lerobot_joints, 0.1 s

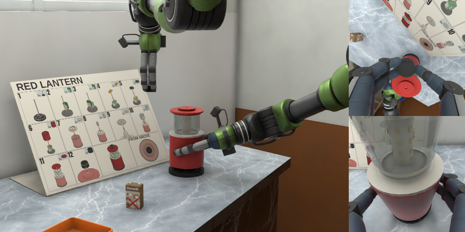R joints 7 -3 65 88 -57 -8, 567 -144 731, 90 20 -39, 21 -98 -1, 88, tips 0 -52 145, 12 53 147, -12 52 147. L joints -26 37 63 13 -69 157, 652 -77 905, -8 9 -99, 67 -74 -12, 22, tips 0 21 145, 12 -18 146, -12 -19 146. Torso joints 647. Base. Camera -336 787 1095, 70 -68 -21, -69 -72 0
{"right_j1.pos": 6.7, "right_j2.pos": -3.4, "right_j3.pos": 65.3, "right_j4.pos": 87.5, "right_j5.pos": -57.0, "right_j6.pos": -7.6, "right_grip.pos": 70, "right_thumb_x.pos": 0.0, "right_thumb_y.pos": -52.3, "right_thumb_z.pos": 145.4, "right_index_x.pos": 11.5, "right_index_y.pos": 52.6, "right_index_z.pos": 146.6, "right_middle_x.pos": -11.5, "right_middle_y.pos": 52.5, "right_middle_z.pos": 146.6, "left_j1.pos": -26.0, "left_j2.pos": 37.5, "left_j3.pos": 62.6, "left_j4.pos": 12.6, "left_j5.pos": -69.2, "left_j6.pos": 156.9, "left_grip.pos": 17, "left_thumb_x.pos": 0.0, "left_thumb_y.pos": 20.9, "left_thumb_z.pos": 144.8, "left_index_x.pos": 11.5, "left_index_y.pos": -17.7, "left_index_z.pos": 146.1, "left_middle_x.pos": -11.5, "left_middle_y.pos": -18.7, "left_middle_z.pos": 146.0, "t1.pos": 646.7, "forward.pos": 0.0, "left.pos": 0.0, "turn_left.pos": 0.0}

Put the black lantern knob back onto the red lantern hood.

{"right_j1.pos": 6.9, "right_j2.pos": -2.9, "right_j3.pos": 63.8, "right_j4.pos": 88.2, "right_j5.pos": -57.1, "right_j6.pos": -8.9, "right_grip.pos": 58, "right_thumb_x.pos": 0.0, "right_thumb_y.pos": -18.6, "right_thumb_z.pos": 141.5, "right_index_x.pos": 11.5, "right_index_y.pos": 23.8, "right_index_z.pos": 145.1, "right_middle_x.pos": -11.5, "right_middle_y.pos": 23.7, "right_middle_z.pos": 145.2, "left_j1.pos": -26.0, "left_j2.pos": 37.5, "left_j3.pos": 62.6, "left_j4.pos": 12.6, "left_j5.pos": -69.2, "left_j6.pos": 156.9, "left_grip.pos": 6, "left_thumb_x.pos": 0.0, "left_thumb_y.pos": 6.3, "left_thumb_z.pos": 139.8, "left_index_x.pos": 11.5, "left_index_y.pos": -4.6, "left_index_z.pos": 141.1, "left_middle_x.pos": -11.5, "left_middle_y.pos": -6.1, "left_middle_z.pos": 141.4, "t1.pos": 646.8, "forward.pos": 0.1, "left.pos": -0.2, "turn_left.pos": 0.0}
